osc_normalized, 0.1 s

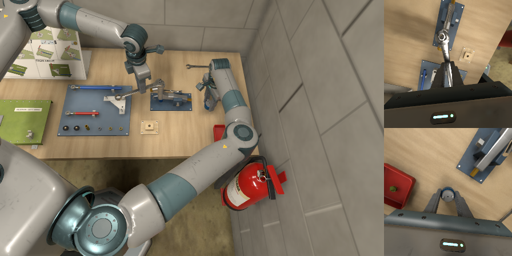R 744 -244 30, 0 0 -100, 61 79 0, 43. L 583 16 164, 0 -1 -100, -58 -82 1, 17. Base. Camera 104 -373 993, 45 13 -88, 46 -88 10

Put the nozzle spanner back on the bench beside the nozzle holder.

[-0.001, 0.003, 0.067, 0.000, 0.000, 0.023, 0.49, -0.033, 0.009, -0.001, 0.000, 0.000, 0.000, 1.00, 0.000, 0.000, 0.000]
